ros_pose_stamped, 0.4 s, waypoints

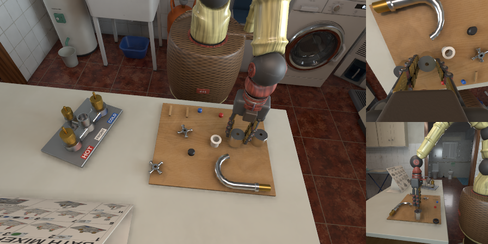R 525 101 73, -1 0 -100, -19 -98 0, 46. Camera 952 -96 686, -60 1 -80, -5 100 5
pose: {position: {x: 0.5245, y: 0.1007, z: 0.0733}, orientation: {x: 0.995, y: -0.097, z: -0.003, w: 0.000}}
gripper: {position: 0.0459}

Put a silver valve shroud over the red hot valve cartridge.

pose: {position: {x: 0.5332, y: 0.0252, z: 0.1162}, orientation: {x: 0.995, y: -0.097, z: -0.004, w: 0.000}}
gripper: {position: 0.0384}
